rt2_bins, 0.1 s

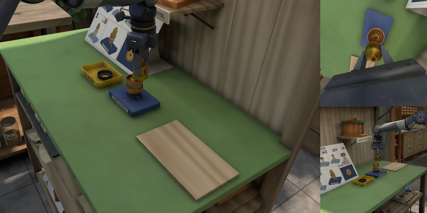R 665 15 1004, 0 0 -100, 94 34 0, 43. Base. Camera 63 -524 1436, 65 49 -58, 64 -77 7

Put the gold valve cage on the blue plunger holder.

0 129 133 123 128 128 128 179 128 128 128
